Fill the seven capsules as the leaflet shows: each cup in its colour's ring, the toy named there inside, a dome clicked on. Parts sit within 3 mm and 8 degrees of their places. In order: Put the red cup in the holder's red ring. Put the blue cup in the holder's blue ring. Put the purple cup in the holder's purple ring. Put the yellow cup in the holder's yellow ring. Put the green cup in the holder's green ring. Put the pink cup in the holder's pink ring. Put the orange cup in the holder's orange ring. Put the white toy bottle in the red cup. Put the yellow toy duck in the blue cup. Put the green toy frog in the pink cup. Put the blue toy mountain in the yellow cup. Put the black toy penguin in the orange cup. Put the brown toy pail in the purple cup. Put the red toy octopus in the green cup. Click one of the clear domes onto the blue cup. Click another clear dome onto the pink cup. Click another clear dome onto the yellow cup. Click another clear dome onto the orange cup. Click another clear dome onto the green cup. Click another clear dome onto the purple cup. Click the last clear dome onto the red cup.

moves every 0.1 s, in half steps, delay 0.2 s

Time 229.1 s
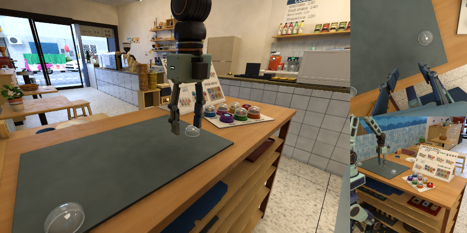C520 R507544350500600501581499559066e550414303

R421500421497472501500
R422500422497472501500
R422500422499472502500
R422500422499472502500e464510478
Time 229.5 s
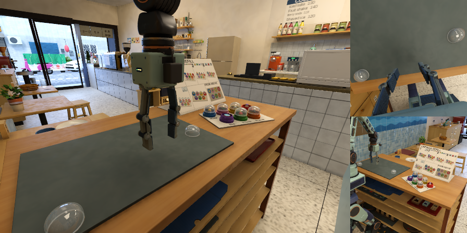C520 R491544332501600500567499574066e546414298

R424500423500472500500e461512479
R422500422500472500500
R424502423499470502500
R426504424499470502500
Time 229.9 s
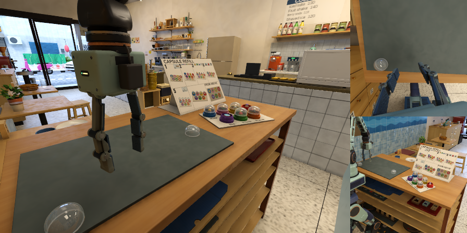C520 R474544315501600501549499587066e538416294

R436508433499472502500
R449512447499478502500
R464520464499488502500
R478524478
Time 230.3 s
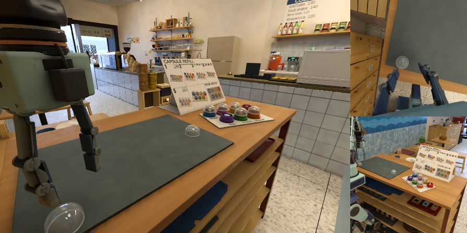C520 R459545299500600500530499595066e529421291

R491516492
R497504498
hold
hold
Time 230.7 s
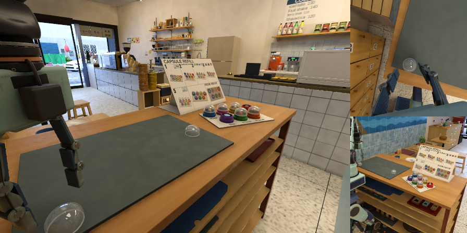C520 R455549295500600500527500596066e524424290

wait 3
R506516502500498500500
R509532504500496500500
R508542503501496498500
R502542501
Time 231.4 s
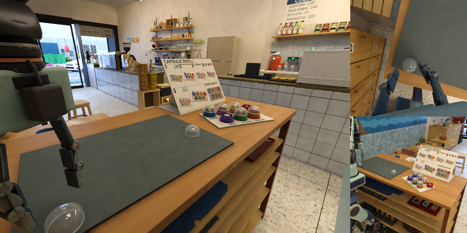C520 R455550295500600500526500597066e523424290

R500538500
R500528500
R500514500
R500504500
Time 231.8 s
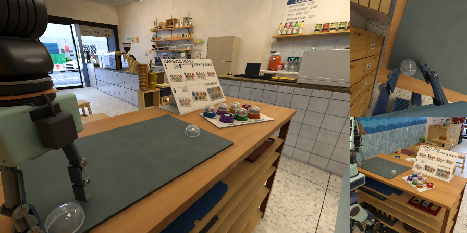C520 R456559296501600500524499597066e519427291

hold
R502500501500500500482
hold
hold
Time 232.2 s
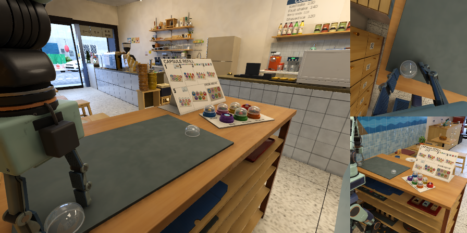C520 R456561296500600501524499597065e518428291

hold
hold
hold
R500500500500500500495
hold
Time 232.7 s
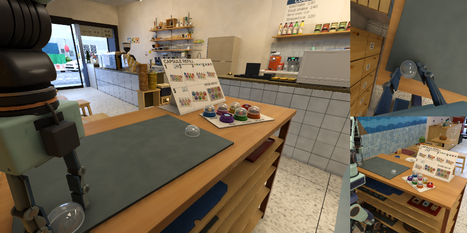C520 R457561296500600500524499597051e518428291

hold
hold
hold
R500474500
R502444501
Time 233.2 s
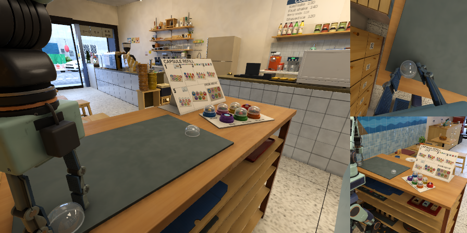C520 R457561296500600500524499597051e518428291

R514424514
R528422531500502500500
R541444547498516499500
R550470558498530499500
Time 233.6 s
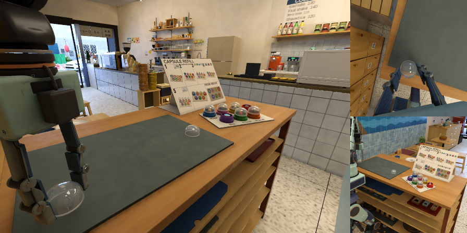C520 R458548298500600501525499597051e525423291

R559490570498534499500
R569496580500534500500
R573500582500534500500
R571502581500534500500
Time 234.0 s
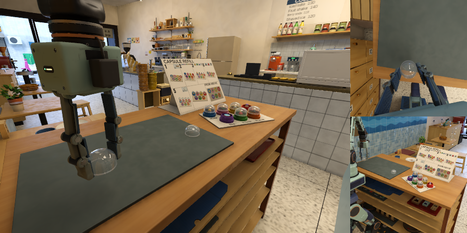C520 R470542312500600499544501590051e535417293

R570502583501532498500
R572500584501530498500
R573500582501530498500
R574502583501532498500
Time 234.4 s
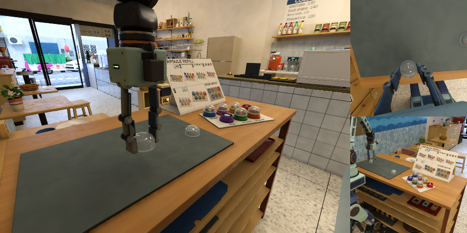C520 R485542330499600499565501576051e543415297

R573500585500532500500
R572500584500532500500
R573500585501532498500
R573500585501532498500
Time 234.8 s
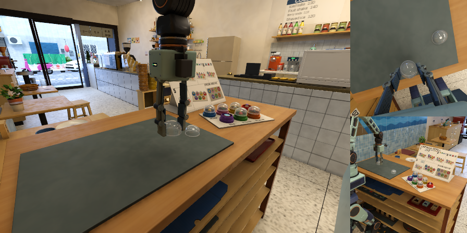C520 R501542348499600499581501558051e548414301

R573500582501532498500
R574502583501532498500
R573500585501532498500
R573500582501532498500
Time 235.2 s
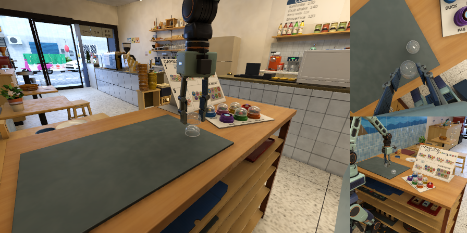C520 R517542367499600499593501537051e550415308

R573500585500534500500
R572502584500532500500
R574502583501532498500
R573500582503532499500e499526548
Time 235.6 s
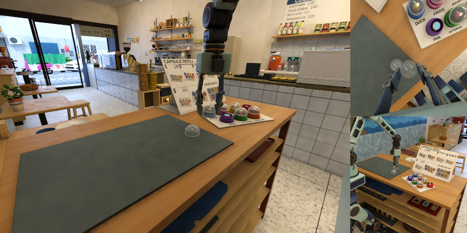C520 R532542386499600499599501513051e550418317

R571500581503532499500
R568504579501534498500
R559508566501530498500
R548512554503524499500
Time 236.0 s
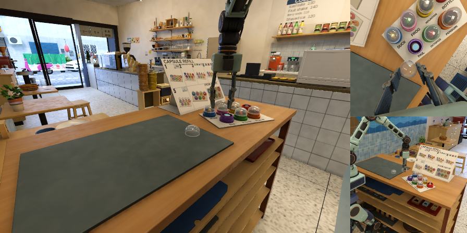C520 R547543404500600499599500488051e550425329

R532518536
R519522522502504501500
R509516511
hold
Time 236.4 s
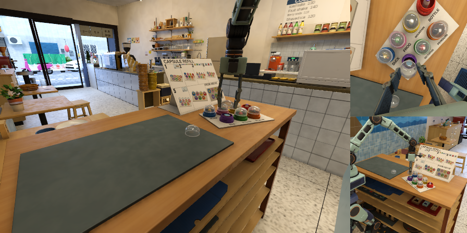C520 R556546414500600499596500474051e552431338

hold
hold
hold
hold
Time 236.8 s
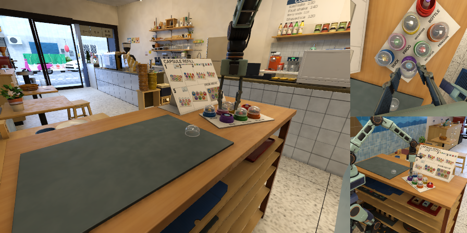C520 R557547415499600500596501473051e552432340

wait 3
R500514500
R501528498
R501532498
R500526500
R500520500
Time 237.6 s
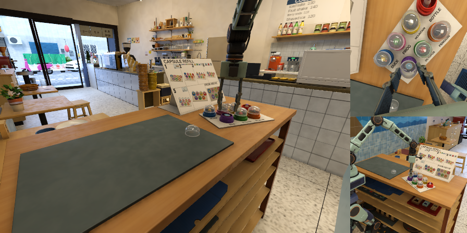C520 R557550415499600500596500474051e552433341

R500516500500500500510
R500508500
hold
hold
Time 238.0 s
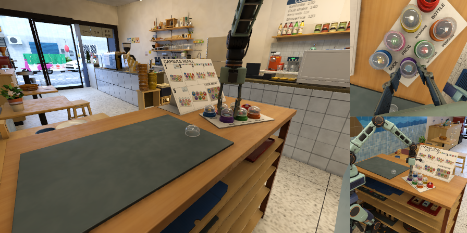C520 R557555415499600500596501473054e552435343

hold
R500500500500500500490
hold
hold
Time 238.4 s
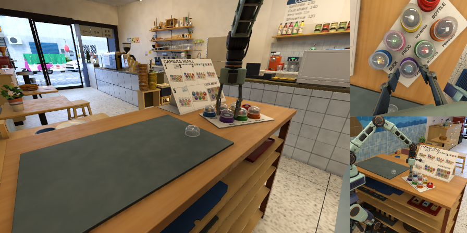C520 R557555415499600500596501473061e552435343

hold
hold
R500500500500500500508
hold
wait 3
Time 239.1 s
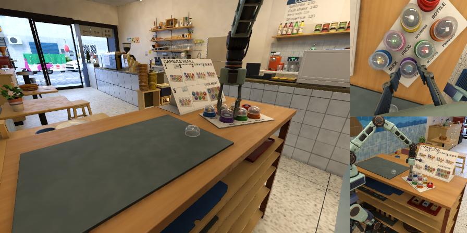C520 R557555415499600500596501473052e552435343

hold
R500492500
R500478500499500497500
R500466500
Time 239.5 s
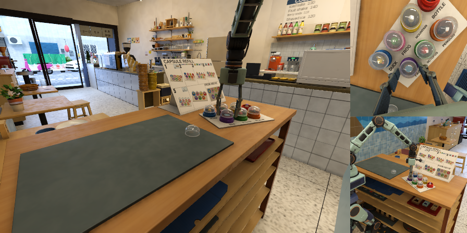C520 R557555415499600500596501473060e552435343

R498464499
R500470500
hold
hold
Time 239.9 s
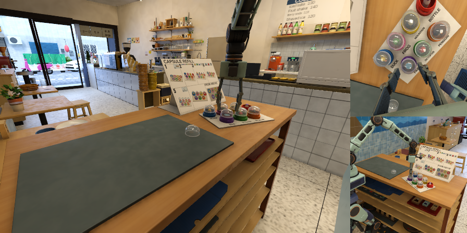C520 R557549415501600500596499473060e552433341

hold
R500500500500500500460
R500500500500500500460
R500500500500500500460
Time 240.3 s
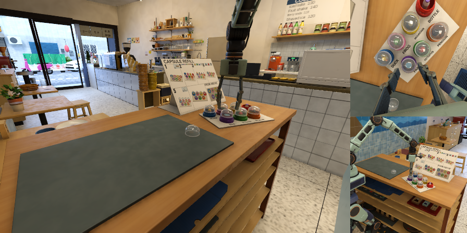C520 R557547415501600499596499474060e552432340

R500500500500500500465
hold
hold
hold
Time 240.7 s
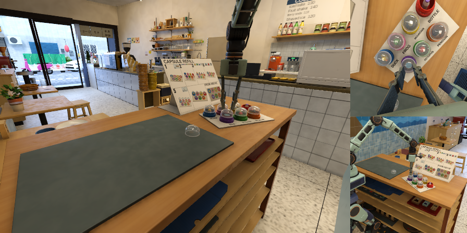C520 R557547415501600499596499474026e552432340

hold
R500504500
R500512500
R500520500
R500522500
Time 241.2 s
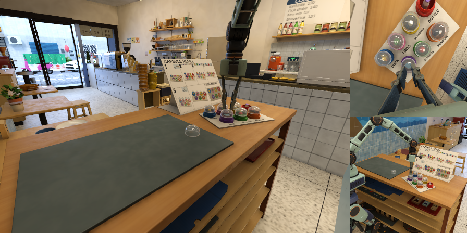C520 R557548415501600500596499474018e552433340

R500530500
R498536499
R498538499
hold
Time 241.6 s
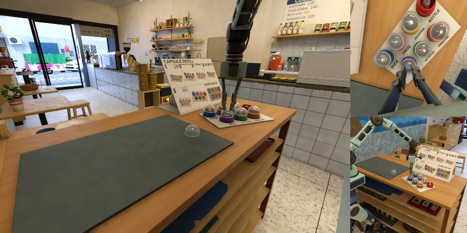C520 R557549415500600500596500473018e552433341

R498528499
R498512499
R498500499
R498492499
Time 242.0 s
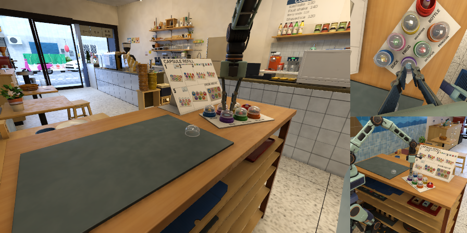C520 R557549415501600500596500473018e552433341

R500490500500500500540
R500492500500500500540
R500498500500500500540
R500500500500500500536
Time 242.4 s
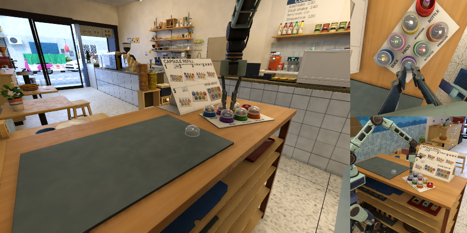C520 R557547415501600499596499474021e552433340

hold
hold
hold
hold
